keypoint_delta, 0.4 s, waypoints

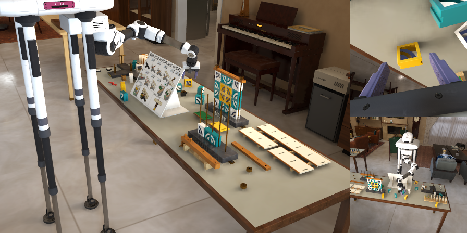R 108 798 2325, -6 89 45, -99 -1 -12, 73. Base. Camera 883, 1 43 90, 100 -2 0

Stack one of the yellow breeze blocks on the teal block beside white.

R499537521495501500505501500 B500500500
